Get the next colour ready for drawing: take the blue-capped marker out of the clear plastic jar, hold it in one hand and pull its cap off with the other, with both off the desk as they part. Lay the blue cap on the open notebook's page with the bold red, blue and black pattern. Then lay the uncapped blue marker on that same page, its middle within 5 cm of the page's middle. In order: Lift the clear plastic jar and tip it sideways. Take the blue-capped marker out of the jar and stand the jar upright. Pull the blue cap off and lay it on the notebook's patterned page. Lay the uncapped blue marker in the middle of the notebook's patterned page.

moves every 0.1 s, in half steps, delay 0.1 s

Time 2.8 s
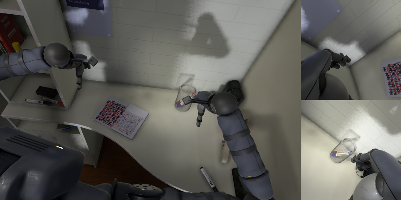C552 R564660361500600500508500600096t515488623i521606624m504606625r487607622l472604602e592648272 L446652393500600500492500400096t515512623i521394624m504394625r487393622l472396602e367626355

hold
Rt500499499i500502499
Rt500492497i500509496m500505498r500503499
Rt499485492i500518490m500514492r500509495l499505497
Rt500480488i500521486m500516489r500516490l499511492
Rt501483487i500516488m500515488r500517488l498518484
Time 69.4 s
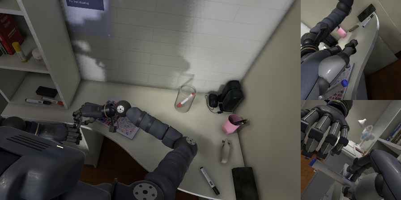C552 R439702367443582495418443505012t515533624i523560625m506560625r490543556l478542551e553683331 L431702341533594511406534496000t565404580i523420605m505416611r487422606l468431591e319647307

R537526553498500482500e496478517 L430484505
R544532564495502478500e493472522 L437486505
R550534570495502475500t500509498m500497499e488472523 L453490506
R550536570496502476500e482476524 L468494505
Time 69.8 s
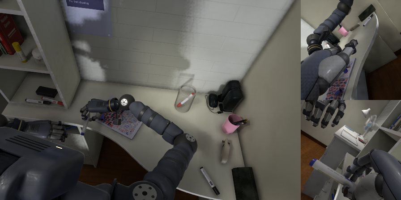C552 R447708379455589493411456508012t515533624i523560625m506560625r490543556l478542551e551678335 L416699342533594511406534496000t565404580i523420605m505416611r487422606l468431591e315647291

R550536570496502476500 L483496504
R551536569496502473500
R549534568496502473500
R548536569497502475500
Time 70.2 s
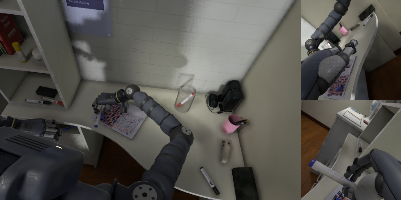C552 R459716394472596490404473510012t514533624i523560625m506560625r490543556l478542551e545674341 L413698342533594511406534496000t565404580i523420605m505416611r487422606l468431591e315647289

R548536569496502476500
R546536565496502476500
R537538550498502482500
R525538535499502487500
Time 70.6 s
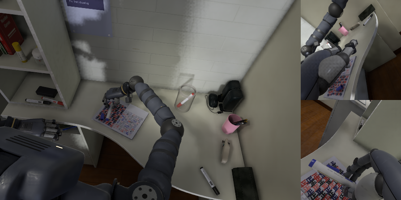C552 R468723407487598487401488511012t514533624i523560625m506560625r490543556l478542551e537671346 L413698342533594511406533496000t565404580i523420605m505416611r487422606l468431591e315647289

R514540519500500493500
R504538505 L501500498
R500532500
R500522500
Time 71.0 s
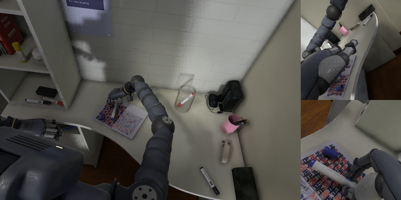C552 R472732412493599487401494512012t514533624i523560625m506560625r490543556l478542551e529673347 L413698342533594511406534496000t565404580i523420605m505416611r487422606l468431591e315647289

R500514500
R500510500
hold
hold
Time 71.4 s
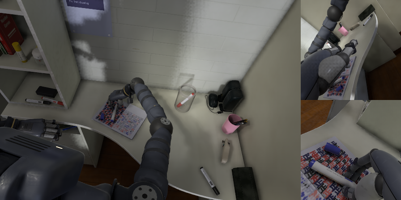C552 R472735412493599487401494512012t515533624i523560625m506560625r490543556l478542551e528674347 L413698342533594511406534496000t565404580i523420605m505416611r487422606l468431591e315647289

hold
hold
Rt500507498i500496499
Rt500502500i500499500m500499500
Rt500499500i500501500m500501500
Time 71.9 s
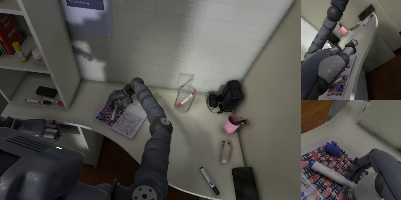C552 R472735412493599487401494512013t515532624i524560625m506560625r490543556l478542551e528674347 L413698342533594511406534496000t565404580i523420605m505416611r487422606l468431591e315647289

Rt500498500i500502500m500502500
Rt500496500i500503500m500504500
Rt500495500i500504500m500505500
Rt500491500i500507500m500509500r500500503l500499504
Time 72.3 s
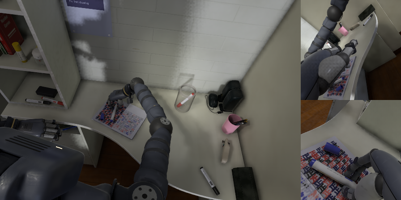C552 R472735412493599487401494512016t515532624i524563626m506563625r490543556l478542551e528674347 L413698342533594511406534496000t565404580i523420605m505416611r487422606l468431591e315647289

Rt500490501m500509500r500499504l500499503
Rt500489501m501507500r500498507l501498506
Rt500490501m501502500r500499504l500499503 L500500500
R504504498t500489501i500501500r500500504l500500503
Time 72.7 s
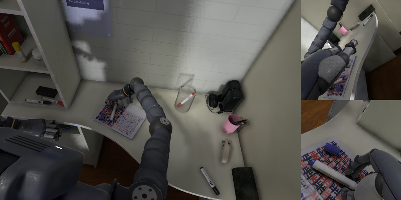C552 R471735412493599487401494511029t515526623i524569626m506572625r490541562l478539557e527674347 L413698342533594511406534496000t565404580i523420605m505416611r487422606l468431591e315647289

R504492498t500489501i500501500m500498500r500500502l500500502e511490502
R504476498t500486501i500506500m500503500r500500502
R503454495t500489500i500510500m500508500r500500502
R506440487t500497500i500508500l501500501
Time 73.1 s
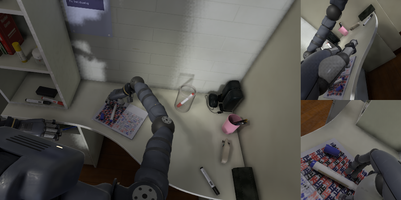C552 R472732412493599487401494512044t515514624i524573626m507573625r490541564l478539558e530672348 L413698342533594511406534496000t565404580i523420605m505416611r487422606l468431591e315647289

R513430473t500502500r500499501
R519426460r500499501
R524424449e575466477
R524422444e572460473
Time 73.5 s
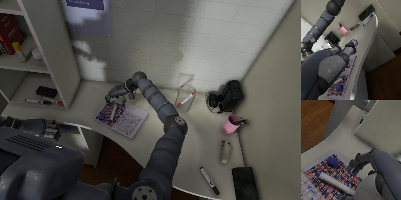C552 R475717405493599488401494512051t515513624i524579626m507579625r490540566l479539559e541667345 L413698342533594511406534496000t565404580i523420605m505416611r487422606l468431591e315647289

R523426443
R521432449 L500500500
R515448462
R511466476
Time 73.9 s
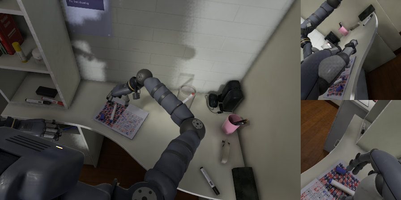C552 R480701394493599488401494512051t515514624i524579626m507579625r490540566l479539559e555660339 L413698342533594511406534496000t565404580i523420605m505416611r487422606l468431591e315647289

R506484487
hold
hold
hold
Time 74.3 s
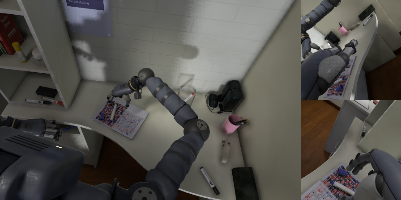C552 R481698391493599487401494512051t515514624i524579626m507579625r490540566l479539559e558658337 L413698342533594511406534496000t565404580i523420605m505416611r487422606l468431591e315647289

hold
hold
hold
hold
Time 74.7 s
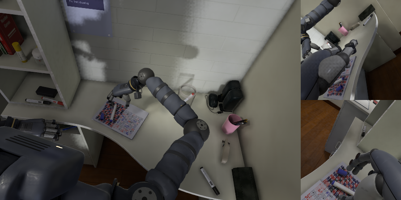C552 R481698391493599487401494512051t515514624i524579626m507579625r490540566l479539559e558658337 L413698342533594511406534496000t565404580i523420605m505416611r487422606l468431591e315647289

hold
hold
hold
hold
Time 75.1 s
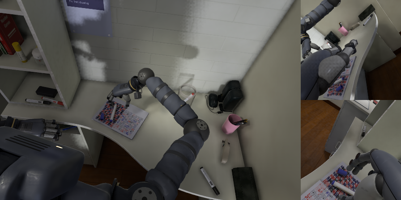C552 R481698391493599487401494512051t515514624i524579626m507579625r490540566l479539559e558658337 L413698342533594511406534496000t565404580i523420605m505416611r487422606l468431591e315647289

done
